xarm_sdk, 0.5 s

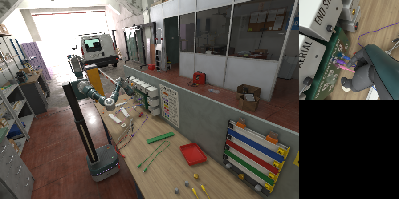R 541 -227 1120, 56 48 -67, 10 -85 -52, 15, tips 15 25 125, 15 68 126, 7 43 74, -10 40 66, -21 40 59. Base. Camera 1 -1700 1763, 40 81 -44, 86 -49 -11
arm.set_servo_cartesian([541.4, -227.0, 1119.7, -142.3, -31.5, -15.3])
arm.set_gripper_position(137)
arm.move_thumb(14.7, 25.3, 124.7)
arm.move_index(15.1, 68.3, 125.6)
arm.move_middle(6.5, 43.3, 74.2)
arm.move_ring(-9.9, 40.1, 65.8)
arm.move_little(-21.1, 39.6, 59.0)
base.move(0.0, 0.0, 0.0)

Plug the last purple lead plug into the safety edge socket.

arm.set_servo_cartesian([476.5, -336.8, 1081.0, -161.1, -22.4, -1.4])
arm.set_gripper_position(141)
arm.move_thumb(14.9, 25.2, 124.9)
arm.move_index(15.1, 68.5, 125.6)
arm.move_middle(5.7, 43.2, 74.4)
arm.move_ring(-9.9, 40.0, 65.7)
arm.move_little(-20.8, 39.6, 59.1)
base.move(0.2, -0.1, 0.0)
